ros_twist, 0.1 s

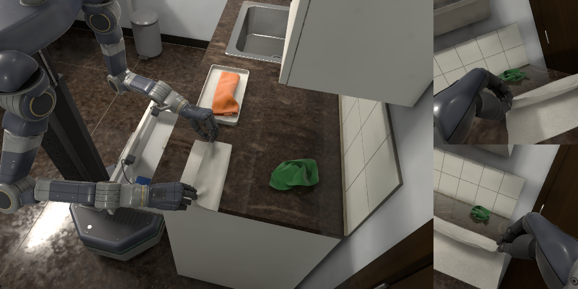R 513 -238 959, 55 40 -73, 80 0 60, 0, tips 16 42 126, 25 51 126, 5 48 126, -10 43 56, -22 42 51. L 515 -15 959, 56 -38 -74, -80 -1 -60, 0, tips 16 -44 122, 23 -54 124, 6 -52 123, -10 -43 56, -22 -42 51. Base. Camera 658 -655 1761, -11 61 -79, 97 23 3

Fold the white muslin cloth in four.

right_twist: {linear: {x: -0.055, y: 0.008, z: -0.040}, angular: {x: 0.01, y: -0.05, z: -0.02}}
right_gripper: {position: 0.000}
right_thumb: {thumb_x: 0.000, thumb_y: 0.000, thumb_z: 0.000}
right_index: {index_x: 0.000, index_y: 0.000, index_z: 0.000}
right_middle: {middle_x: 0.000, middle_y: 0.000, middle_z: 0.000}
right_ring: {ring_x: 0.000, ring_y: 0.000, ring_z: 0.000}
right_little: {little_x: 0.000, little_y: 0.000, little_z: 0.000}
left_twist: {linear: {x: -0.054, y: 0.001, z: -0.040}, angular: {x: 0.00, y: -0.09, z: 0.00}}
left_gripper: {position: 0.000}
left_thumb: {thumb_x: 0.000, thumb_y: 0.000, thumb_z: 0.000}
left_index: {index_x: 0.000, index_y: 0.000, index_z: 0.000}
left_middle: {middle_x: 0.000, middle_y: 0.000, middle_z: 0.000}
left_ring: {ring_x: 0.000, ring_y: 0.000, ring_z: 0.000}
left_little: {little_x: 0.000, little_y: 0.000, little_z: 0.000}
cmd_vel: {linear: {x: 0.000, y: 0.000}, angular: {z: 0.00}}
